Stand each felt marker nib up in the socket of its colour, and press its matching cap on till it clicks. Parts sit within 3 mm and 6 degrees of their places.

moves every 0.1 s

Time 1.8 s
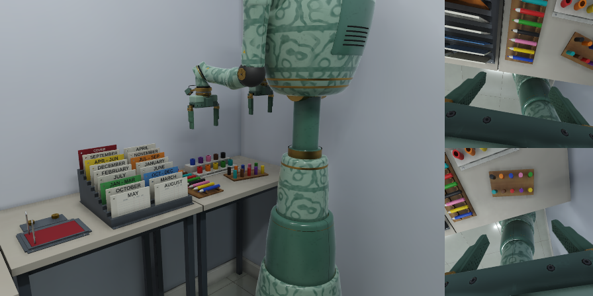C513 R544550642501600500579500562110e608502609 L481558596500600500579500561110e525503538

hold
Re503500505
Re507500513
Re508499517
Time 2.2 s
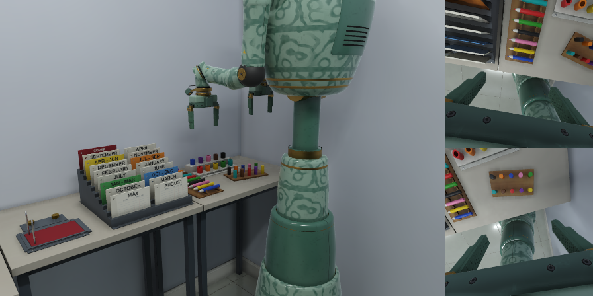C513 R544551642501600500579499562110e609502612 L481558596500600500579500561110e525503538

hold
hold
hold
hold
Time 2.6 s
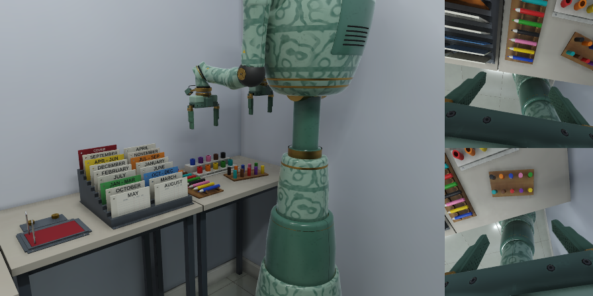C513 R544551642501600500579499562110e610502614 L481558596500600500579500561110e525503538

B500501503
B500503511
B499505520
B498507529
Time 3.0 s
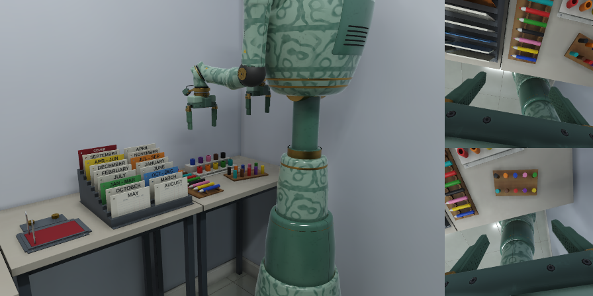C513 R540551640501600500576500565110e608502614 L479558591500600500576500565110e525503536

B498509538
R500499498 B498511546
B497512552
B497514560
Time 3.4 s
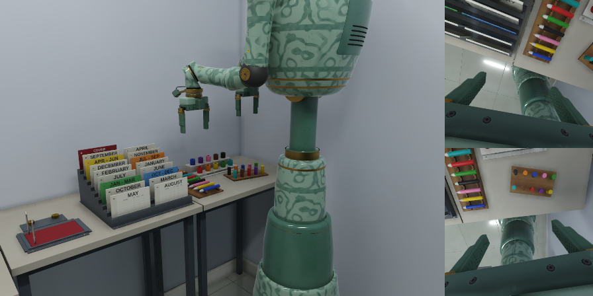C513 R526551629501600500566500575110e598502614 L473558572500600500566500575110e526503525

B496515565
B496517570
B496518575
B496519578
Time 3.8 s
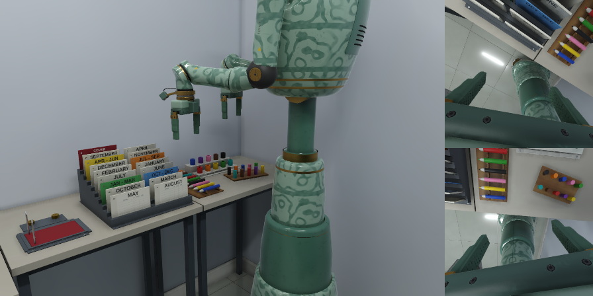C513 R508550610501600500548500588110e582502611 L468558543500600500548500588110e530503509

B495519581
B495519581
B495519582
B495519580
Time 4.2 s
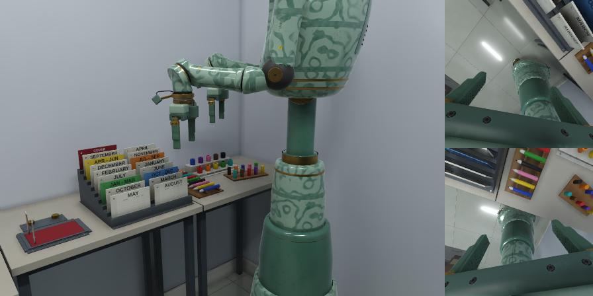C513 R494550584501600500525499597110e565502604 L471558509500600500525500597110e540503492

B495519579
B496518576
B496517572
B496516567
